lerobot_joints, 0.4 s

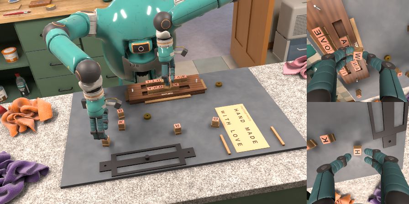R joints 127 47 -101 53 116 -85 43, 658 -187 936, -1 0 -100, 97 -24 -1, 31, tips 0 -25 145, 12 23 147, -12 23 147. L joints 140 59 -96 116 -72 75 60, 438 75 958, 10 0 -100, 92 -38 9, 17, tips 0 18 145, 12 -16 147, -12 -17 146. Torso joints 391. Base. Camera 1439 -65 1605, -80 6 -60, 14 99 -9
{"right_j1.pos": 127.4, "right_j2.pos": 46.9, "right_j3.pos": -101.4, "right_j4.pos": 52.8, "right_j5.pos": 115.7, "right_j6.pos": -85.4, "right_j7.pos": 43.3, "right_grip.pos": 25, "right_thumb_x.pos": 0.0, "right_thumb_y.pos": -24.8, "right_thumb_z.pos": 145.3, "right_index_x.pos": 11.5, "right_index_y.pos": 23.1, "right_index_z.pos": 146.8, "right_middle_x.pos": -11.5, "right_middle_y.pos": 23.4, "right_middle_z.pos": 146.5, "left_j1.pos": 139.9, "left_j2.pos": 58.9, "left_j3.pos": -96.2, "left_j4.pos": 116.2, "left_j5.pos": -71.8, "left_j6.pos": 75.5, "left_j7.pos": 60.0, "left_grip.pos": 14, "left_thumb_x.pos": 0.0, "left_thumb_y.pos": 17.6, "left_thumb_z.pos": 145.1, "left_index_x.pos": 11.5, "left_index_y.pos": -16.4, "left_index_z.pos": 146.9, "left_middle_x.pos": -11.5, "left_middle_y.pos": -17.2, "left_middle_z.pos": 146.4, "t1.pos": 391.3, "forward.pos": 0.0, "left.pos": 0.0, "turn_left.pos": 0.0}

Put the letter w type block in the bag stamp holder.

{"right_j1.pos": 127.5, "right_j2.pos": 47.0, "right_j3.pos": -101.5, "right_j4.pos": 53.3, "right_j5.pos": 115.5, "right_j6.pos": -85.0, "right_j7.pos": 43.7, "right_grip.pos": 25, "right_thumb_x.pos": 0.0, "right_thumb_y.pos": -24.9, "right_thumb_z.pos": 145.3, "right_index_x.pos": 11.5, "right_index_y.pos": 22.9, "right_index_z.pos": 146.8, "right_middle_x.pos": -11.5, "right_middle_y.pos": 23.1, "right_middle_z.pos": 146.5, "left_j1.pos": 146.4, "left_j2.pos": 44.2, "left_j3.pos": -95.2, "left_j4.pos": 118.6, "left_j5.pos": -69.8, "left_j6.pos": 70.8, "left_j7.pos": 94.9, "left_grip.pos": 2, "left_thumb_x.pos": 0.0, "left_thumb_y.pos": 8.6, "left_thumb_z.pos": 142.1, "left_index_x.pos": 11.5, "left_index_y.pos": -8.4, "left_index_z.pos": 144.5, "left_middle_x.pos": -11.5, "left_middle_y.pos": -10.5, "left_middle_z.pos": 144.5, "t1.pos": 390.6, "forward.pos": 0.0, "left.pos": -0.1, "turn_left.pos": 0.0}
